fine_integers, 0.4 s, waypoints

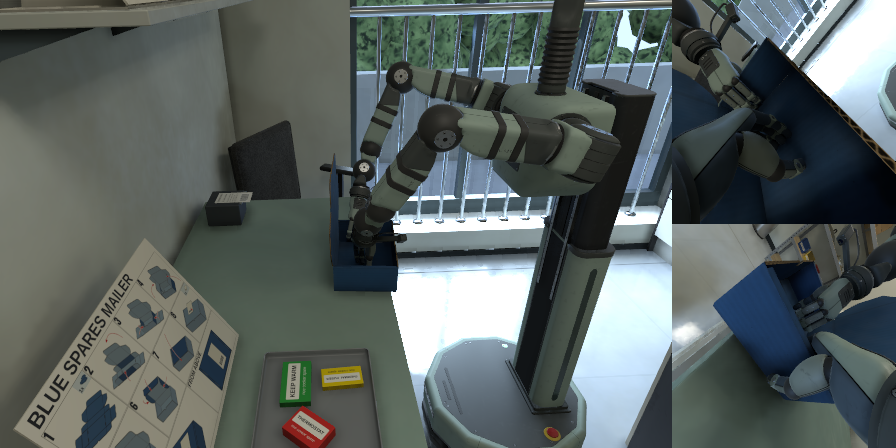R 499 -119 21, 21 1 -98, 10 99 3, 10, tips 13 29 103, 17 52 104, 4 52 105, -10 51 102. L 482 28 16, 0 6 -100, -5 100 6, 33, tips 12 -16 104, 18 -62 105, 4 -62 105, -10 -63 102. Base. Camera 599 1022 693, -3 -88 -48, -100 5 -2
49866,-11906,2120,1500,29316,337,1029,1309,2899,10332,1746,5165,10428,371,5212,10452,-1005,5076,10198,48192,2791,1643,-792,31387,1006,3336,1242,-1624,10412,1824,-6235,10532,375,-6205,10468,-1045,-6282,10209,0,0,0

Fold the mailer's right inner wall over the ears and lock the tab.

49773,-11629,2078,1496,29339,348,1832,1218,2362,10443,1779,5446,10550,343,5407,10541,-1005,5478,10181,48004,3309,664,-805,31403,1440,3330,1294,-1629,10386,1705,-6344,10643,378,-6225,10473,-1095,-6309,10196,-1,-11,-1
